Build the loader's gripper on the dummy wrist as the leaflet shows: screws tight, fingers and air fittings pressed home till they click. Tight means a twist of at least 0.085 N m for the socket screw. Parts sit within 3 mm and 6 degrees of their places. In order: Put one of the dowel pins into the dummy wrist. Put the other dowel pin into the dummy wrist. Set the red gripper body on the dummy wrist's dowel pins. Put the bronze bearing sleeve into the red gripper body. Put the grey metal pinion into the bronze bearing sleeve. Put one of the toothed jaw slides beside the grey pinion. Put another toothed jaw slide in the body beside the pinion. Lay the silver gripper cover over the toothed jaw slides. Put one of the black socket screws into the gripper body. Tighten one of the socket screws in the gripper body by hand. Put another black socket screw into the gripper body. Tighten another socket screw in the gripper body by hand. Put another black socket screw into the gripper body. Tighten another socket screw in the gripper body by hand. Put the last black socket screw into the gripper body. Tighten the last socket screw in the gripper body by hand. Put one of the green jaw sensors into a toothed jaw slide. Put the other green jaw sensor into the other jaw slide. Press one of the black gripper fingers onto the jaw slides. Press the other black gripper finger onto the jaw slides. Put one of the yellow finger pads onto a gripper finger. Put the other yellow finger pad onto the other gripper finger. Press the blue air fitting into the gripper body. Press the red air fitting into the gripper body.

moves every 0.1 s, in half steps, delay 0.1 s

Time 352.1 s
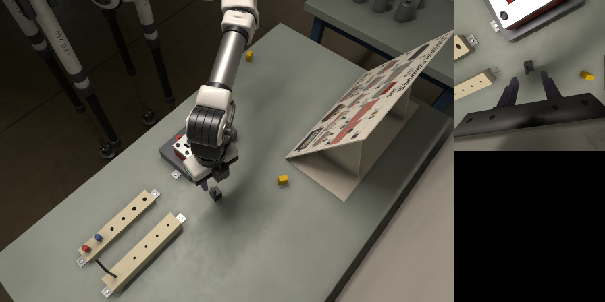C560 R490684337500600500582500558046e506612425

R500528500502494499500
R499542498500492500500
R499546498500494500500
R500546500500496500500
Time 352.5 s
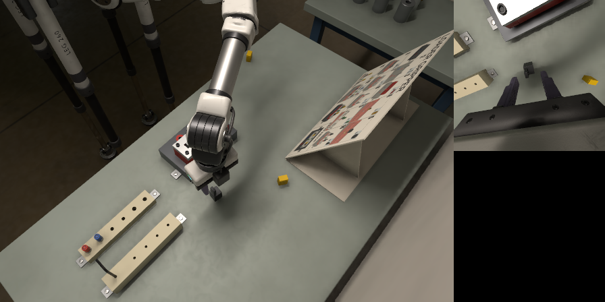C560 R490689337500600500579500561046e506614424

R500542500
R501542502
R500542500
R500534500
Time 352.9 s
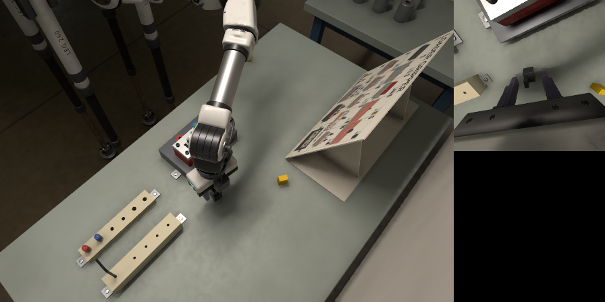C560 R490698337500600500579500562046e506618423

R500528500
R501516502
R500506500
hold
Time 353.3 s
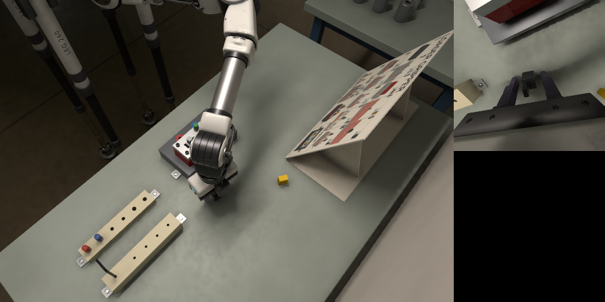C560 R490703337500600500579500562046e506621422

R500498500500500500460
R500500500500500500460
R500500500500500500460
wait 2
R500500500500500500468
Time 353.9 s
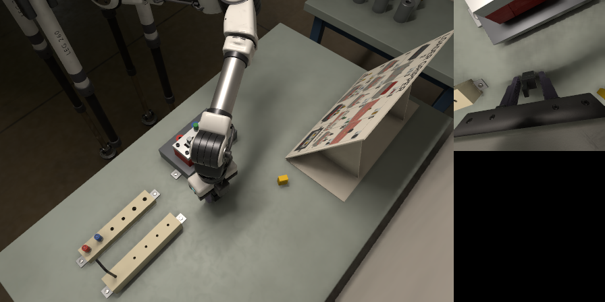C560 R490703337500600500579500562025e506621422

hold
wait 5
R502484499
R500468500500502500500
R499450503500510500500
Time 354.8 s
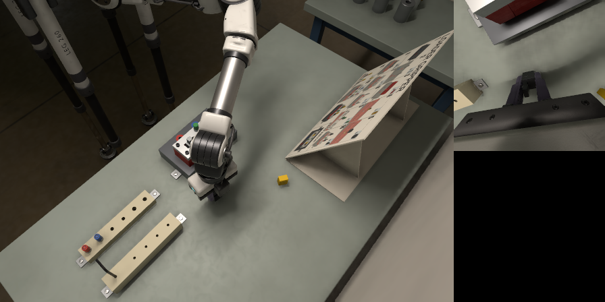C560 R490702337500600500579500562023e506621422

R495444508500522500500
R493452511500538500500
R489466516501554502500
R488476522501564502500
